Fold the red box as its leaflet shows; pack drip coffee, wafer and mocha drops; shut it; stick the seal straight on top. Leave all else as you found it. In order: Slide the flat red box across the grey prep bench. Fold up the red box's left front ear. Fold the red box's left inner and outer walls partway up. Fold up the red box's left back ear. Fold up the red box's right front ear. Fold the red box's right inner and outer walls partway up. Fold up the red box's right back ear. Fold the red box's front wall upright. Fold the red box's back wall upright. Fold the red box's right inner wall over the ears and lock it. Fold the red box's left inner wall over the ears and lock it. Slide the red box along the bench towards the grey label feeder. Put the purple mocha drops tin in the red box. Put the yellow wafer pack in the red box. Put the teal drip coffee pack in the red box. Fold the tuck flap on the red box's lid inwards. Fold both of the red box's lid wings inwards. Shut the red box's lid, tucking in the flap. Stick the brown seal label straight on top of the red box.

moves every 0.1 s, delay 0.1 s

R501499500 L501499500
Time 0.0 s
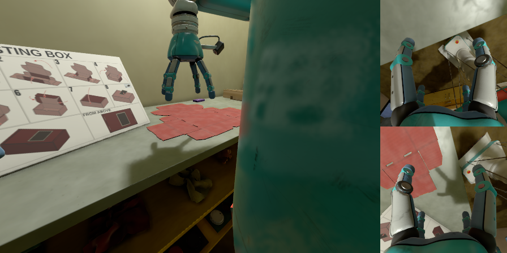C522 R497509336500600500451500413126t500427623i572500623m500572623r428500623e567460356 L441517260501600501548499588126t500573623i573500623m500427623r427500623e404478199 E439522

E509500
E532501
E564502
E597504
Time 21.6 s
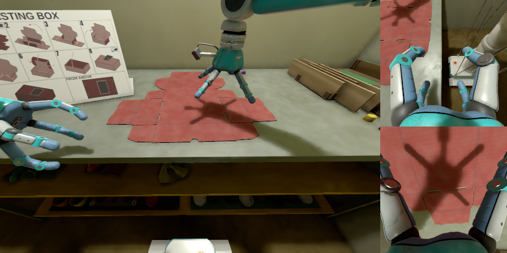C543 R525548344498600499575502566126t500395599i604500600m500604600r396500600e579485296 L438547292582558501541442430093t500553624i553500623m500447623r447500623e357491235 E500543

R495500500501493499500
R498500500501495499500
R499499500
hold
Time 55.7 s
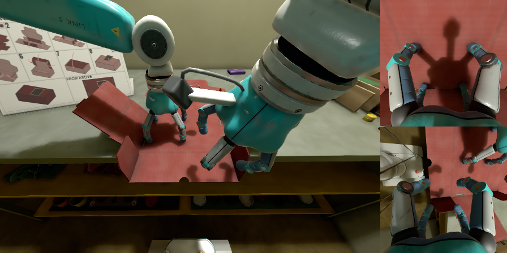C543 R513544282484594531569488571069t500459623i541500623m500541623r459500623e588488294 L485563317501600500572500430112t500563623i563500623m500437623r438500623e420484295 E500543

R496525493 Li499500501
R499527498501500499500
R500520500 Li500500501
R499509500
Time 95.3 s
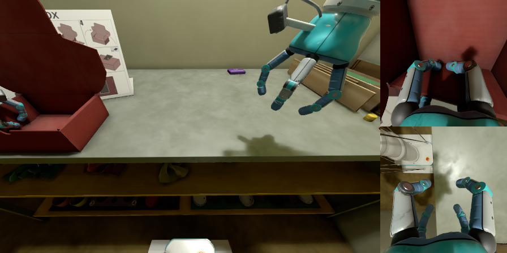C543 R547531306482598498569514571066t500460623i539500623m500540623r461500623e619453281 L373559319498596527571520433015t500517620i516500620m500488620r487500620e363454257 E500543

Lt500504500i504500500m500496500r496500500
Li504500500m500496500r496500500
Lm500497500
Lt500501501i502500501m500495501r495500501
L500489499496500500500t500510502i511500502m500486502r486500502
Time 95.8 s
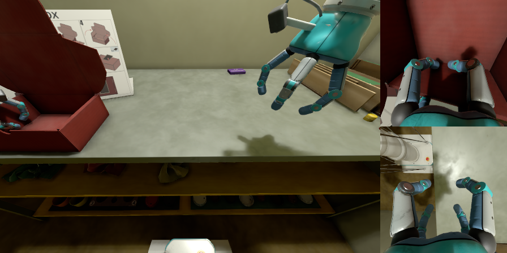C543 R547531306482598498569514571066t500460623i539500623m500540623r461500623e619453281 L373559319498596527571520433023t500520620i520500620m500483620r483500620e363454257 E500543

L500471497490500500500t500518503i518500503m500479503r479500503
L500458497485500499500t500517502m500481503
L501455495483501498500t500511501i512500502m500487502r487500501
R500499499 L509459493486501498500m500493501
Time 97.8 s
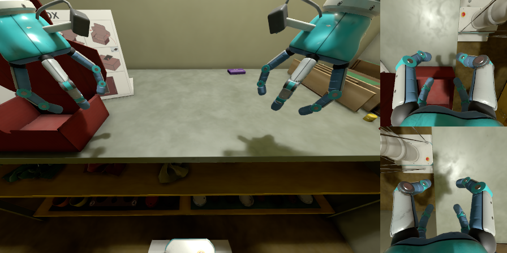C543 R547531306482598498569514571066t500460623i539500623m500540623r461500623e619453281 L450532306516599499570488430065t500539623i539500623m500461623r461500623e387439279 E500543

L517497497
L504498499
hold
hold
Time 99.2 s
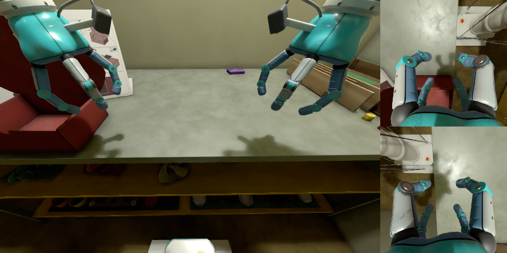C543 R547531306483598498569514571066t500460623i539500623m500540623r461500623e619453281 L454532305518598499570487430065t500539623i539500623m500461623r461500623e389439280 E500543

R501498498 B495499466
R501499499 L501498500 B494498459
B492497451
B491496443
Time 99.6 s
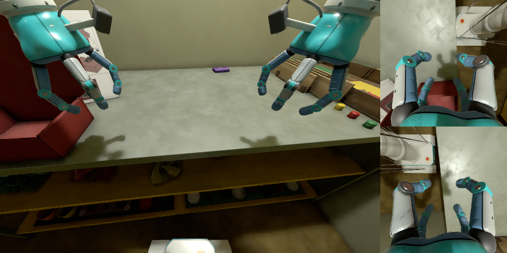C543 R547531306482598498569514571066t500460623i539500623m500540623r461500623e619453281 L454531305518598499570487430065t500539623i539500623m500461623r461500623e389439281 E500543

B490494434
R501499499 B490492427
B489491419
L501499500 B488489412
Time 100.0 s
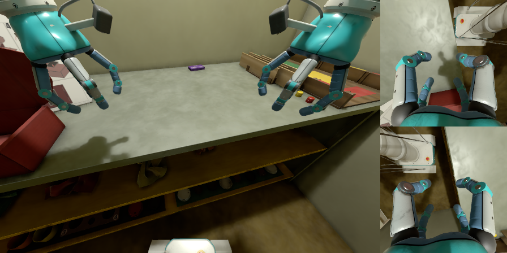C543 R547531306482598498569514571066t500460623i539500623m500540623r461500623e619453281 L454531305518598499570487430065t500539623i539500623m500461623r461500623e389439281 E500543

B488487406
L500499500 B489485399
R501499500500501500500 B489483394
L501499500 B490482391
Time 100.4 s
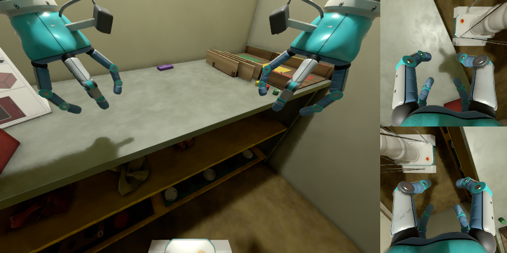C543 R547531306482598498569514571066t500460623i539500623m500540623r461500623e619453281 L455531306518598499570487430065t500539623i539500623m500461623r461500623e389439281 E500543

B491479391
L501499500 B491477395
B491475399
B491473400
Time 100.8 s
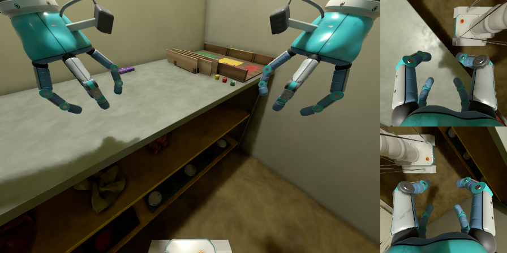C543 R547531306482598498570514570066t500460623i539500623m500540623r461500623e620453281 L455531306518598499570487430065t500539623i539500623m500461623r461500623e390439281 E500543

B491470406
B491468412
B492466416
B493463425
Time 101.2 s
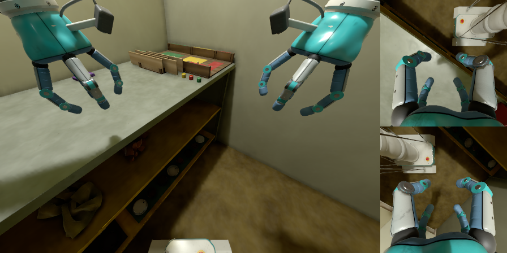C543 R547531306482598498570514570066t500460623i539500623m500540623r461500623e620453281 L455531306518598499570487430065t500539623i539500623m500461623r461500623e390439282 E500543

B493461437
R500499501 B494459449
L498499499 B495458454
B496456466
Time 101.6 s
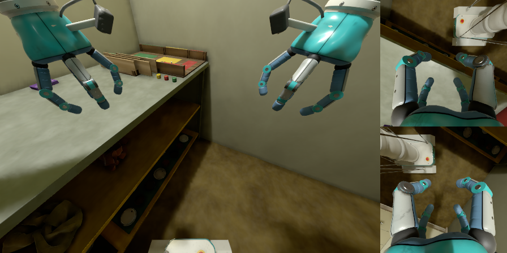C543 R547531306483598498570514570066t500460623i539500623m500540623r460500623e620453281 L455531306518598499570487430065t500539623i539500623m500461623r461500623e390439282 E500543

R500500501500499500500 B496454483
L498499499 B497453493
B501453493
R501498499 B511452494
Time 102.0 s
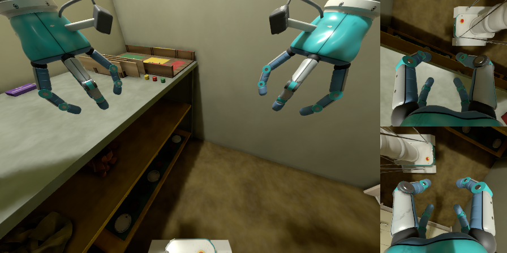C543 R547531306483598498569513571066t500460623i539500623m500540623r460500623e620453282 L455531305518598499570487430065t500539623i539500623m500461623r461500623e390440282 E500543

B524452500
B535453494
B545453485
B553452479
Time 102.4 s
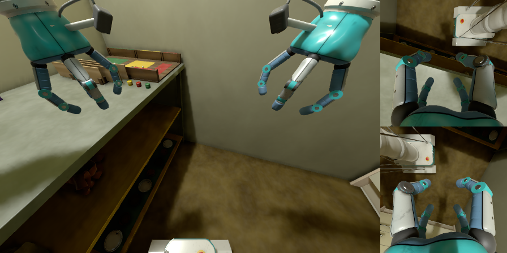C543 R547531306483598498569514571066t500460623i539500623m500540623r460500623e620453282 L455531305518598499570487430065t500539623i539500623m500461623r461500623e390439282 E500543

B558452475
B561452472
B563451473
B561451476
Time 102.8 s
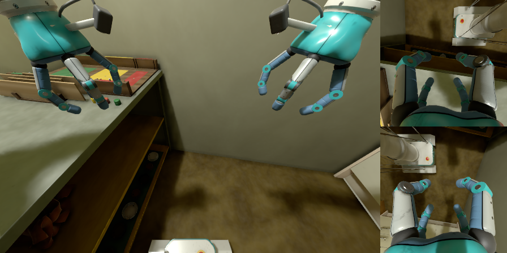C543 R547531306483598498569514571066t500460623i539500623m500540623r460500623e619453281 L455531305518598499570487430065t500539623i539500623m500461623r461500623e389439281 E500543

B555450480
B547449486
B537448494
B525448503
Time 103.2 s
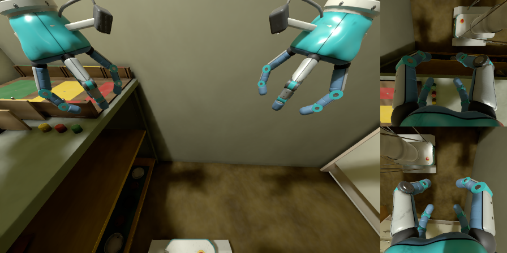C543 R547531306483598498569514571066t500460623i539500623m500540623r460500623e619453280 L455532305518598499570487430065t500539623i539500623m500461623r461500623e389439280 E500543

B513447513
hold
hold
hold
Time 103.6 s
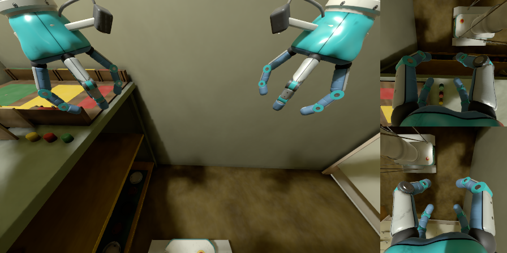C543 R547531306482598498569514571066t500460623i539500623m500540623r460500623e619453281 L454531305517598499570487430065t500539623i539500623m500461623r461500623e389439281 E500543

hold
hold
hold
hold
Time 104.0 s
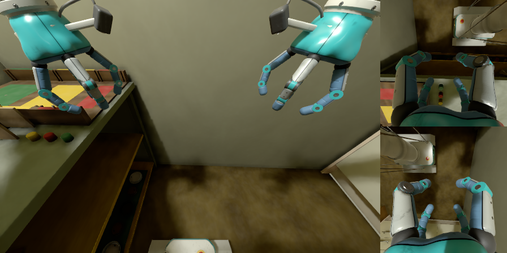C543 R547531306482598498569514571066t500460623i539500623m500540623r460500623e619453281 L455531305517598499570487430065t500539623i539500623m500461623r461500623e389439281 E500543

hold
hold
hold
L477498494500494501500t500509500i509500500m500491500r492500500 B501500497
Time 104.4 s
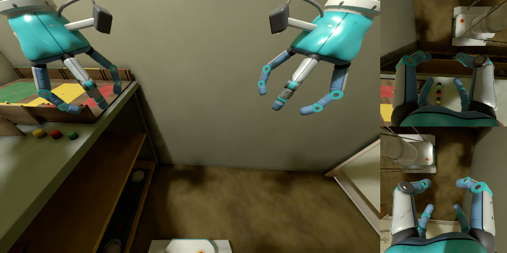C543 R547531306483598498569514571066t500460623i539500623m500540623r460500623e619453281 L455531305518598499570487430065t500539623i539500623m500461623r461500623e389439281 E500543

L456498489499488501500t500516500i517500500m500483500r484500500
R499499500 L446498487498485501500t500515500
R502498496500501500500 L448497487498486501500
R503498496 L449496484499486502500r495500500e468498459
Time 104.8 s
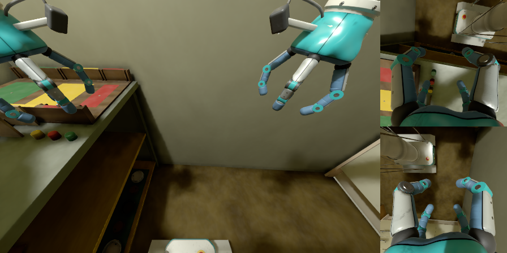C543 R548531306483598498570514571066t500460623i539500623m500540623r460500623e620453281 L434531301516599500583487445096t500555623i554500624m500445624r446500623e374439266 E500543

R499499500500500500500 L446498484499485502500e471499456
R498499502500499500500 L445498486499484501500e473502453
R498499501 L446497486499485501500
L447497485499485502500
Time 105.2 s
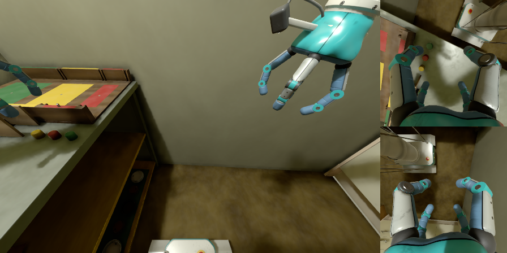C543 R547531306482598498569514571066t500460623i539500623m500540623r460500623e619453281 L410530294514599503593488466098t500556623i556500623m500444623r444500623e362439246 E500543

L447498485498485502500
L447498486498486502500
L447498487499486502500
R501498499 L448497487499485501500
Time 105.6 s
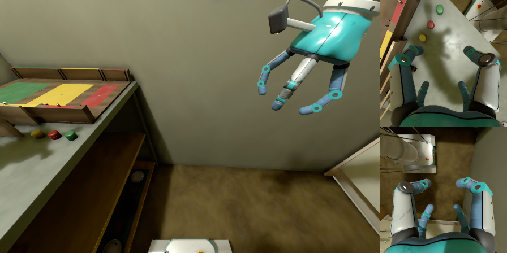C543 R547531306482598498569514571066t500460623i539500623m500540623r460500623e619453281 L387530289511599503599490487098t500556623i556500623m500444623r444500623e357443227 E500543

L448497486499485501500
L448498485499486502500
L449499484498486502500
L452502481498486502500
